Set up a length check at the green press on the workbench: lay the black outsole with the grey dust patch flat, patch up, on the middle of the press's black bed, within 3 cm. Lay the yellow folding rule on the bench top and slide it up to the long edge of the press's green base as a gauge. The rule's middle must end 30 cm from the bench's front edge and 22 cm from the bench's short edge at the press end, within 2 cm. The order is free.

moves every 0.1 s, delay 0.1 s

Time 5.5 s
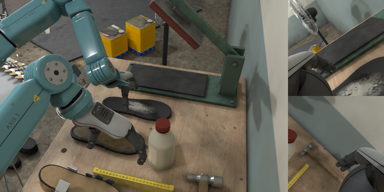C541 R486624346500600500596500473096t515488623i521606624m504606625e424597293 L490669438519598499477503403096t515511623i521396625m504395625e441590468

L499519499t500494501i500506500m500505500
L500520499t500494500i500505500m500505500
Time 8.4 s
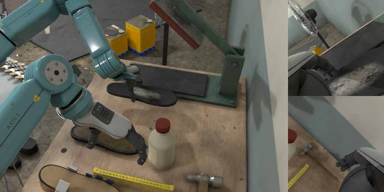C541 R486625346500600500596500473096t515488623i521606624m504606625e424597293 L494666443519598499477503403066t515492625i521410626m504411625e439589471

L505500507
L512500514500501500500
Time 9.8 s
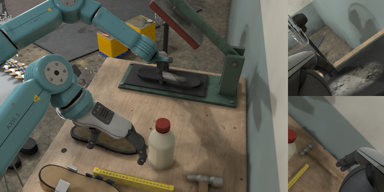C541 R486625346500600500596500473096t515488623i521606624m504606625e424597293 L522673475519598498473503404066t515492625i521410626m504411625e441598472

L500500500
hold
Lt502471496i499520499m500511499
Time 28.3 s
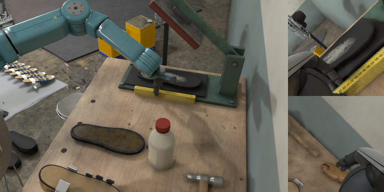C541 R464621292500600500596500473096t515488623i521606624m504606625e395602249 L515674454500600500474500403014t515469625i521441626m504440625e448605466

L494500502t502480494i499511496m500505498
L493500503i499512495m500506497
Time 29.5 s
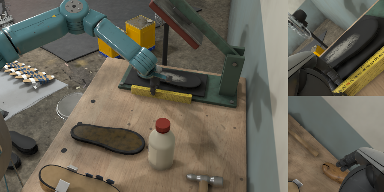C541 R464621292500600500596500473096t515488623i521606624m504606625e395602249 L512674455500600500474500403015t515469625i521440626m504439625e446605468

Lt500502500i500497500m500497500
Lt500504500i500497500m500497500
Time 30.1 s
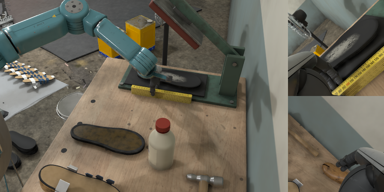C541 R464621292500600500596500473096t515488623i521606624m504606625e395602249 L512674455500600500474500403023t515473624i521435625m503435625e446605468

L492488501
L488483502
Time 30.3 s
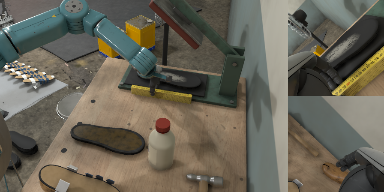C541 R464621292500600500596500473096t515488623i521606624m504606625e395602249 L511672455500600500474500403023t515473624i521434625m504434625e445604470

L487482502e490490510
L490486501
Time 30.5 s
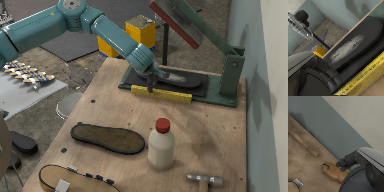C541 R464621292500600500596500473096t515488623i521606624m504606625e395602249 L508668455500600500474500403023t515472624i521434625m504434626e443603472

hold
hold
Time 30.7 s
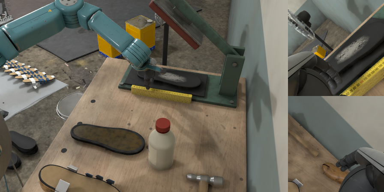C541 R464621292500600500596500473096t515488623i521606624m504606625e395602249 L506666456500600500474500403023t515472624i521434625m504434626e442602473

hold
hold
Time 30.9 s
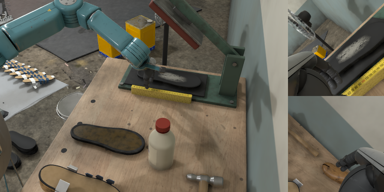C541 R464621292500600500596500473096t515488623i521606624m504606625e395602249 L506666456500600500474500403023t515472624i521434625m504434626e442602473

L491493499t500505500i500495500m500495500
L482486498t500511500i500489500m500489500
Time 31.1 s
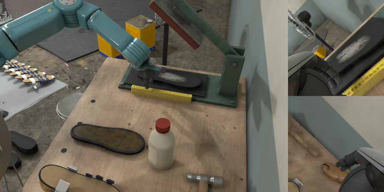C541 R464621292500600500596500473096t515488623i521606624m504606625e395602249 L506666456500600500474500403023t515472624i521434625m504434626e441601474

L470477496t500516500i500485500m500485500
L462471495t500518500i500483500m500483500
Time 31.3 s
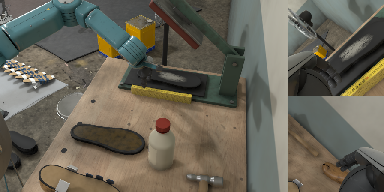C541 R464621292500600500596500473096t515488623i521606624m504606625e395602249 L501662455500600500474500403038t515479625i521427625m504426626e438601477

L458469495t500518500i500483500m500483500
L459470495t500513500i500487500m500487500
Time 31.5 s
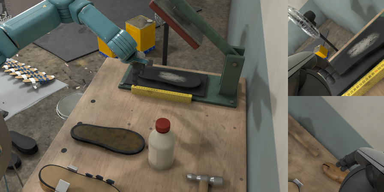C541 R464621292500600500596500473096t515488623i521606624m504606625e395602249 L492655454501600500474500403060t515491625i521416626m504416626e433600482

L468476496
L478484498e490495506
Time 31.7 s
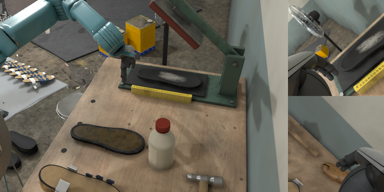C541 R464621292500600500596500473096t515488623i521606624m504606625e395602249 L484649453501600500474500403077t515499625i521407626m504407626e430600484

L489492499
hold
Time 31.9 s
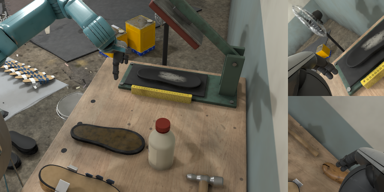C541 R464621292500600500596500473096t515488623i521606624m504606625e395602249 L480646453501600500474500403080t515501625i521406626m504406626e428599485

hold
hold
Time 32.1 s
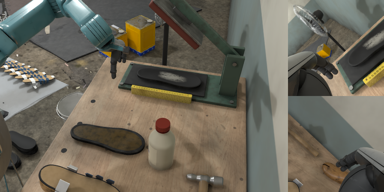C541 R464621292500600500596500473096t515488623i521606624m504606625e395602249 L479646453500600500474500403080t515501625i521406626m504406626e428599485

hold
hold
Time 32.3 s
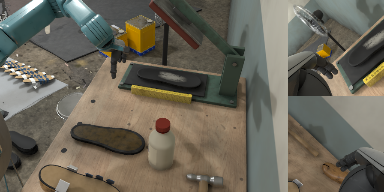C541 R464621292500600500596500473096t515488623i521606624m504606625e395602249 L479646453500600500474500403080t515501625i521406626m504406626e428599485

hold
hold
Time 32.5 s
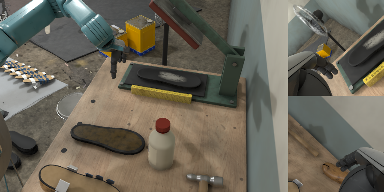C541 R464621292500600500596500473096t515488623i521606624m504606625e395602249 L479646453500600500474500403080t515501625i521406626m504406626e428599485

hold
hold
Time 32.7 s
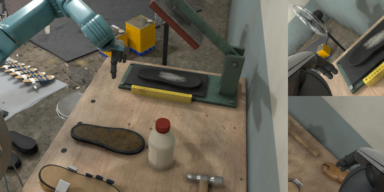C541 R464621292500600500596500473096t515488623i521606624m504606625e395602249 L480646453500600500474500403080t515501625i521406626m504406626e428599485

hold
hold
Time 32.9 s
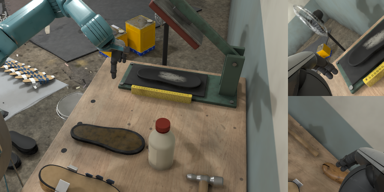C541 R464621292500600500596500473096t515488623i521606624m504606625e395602249 L480646453500600500474500403080t515501625i521406626m504406626e428599485

done
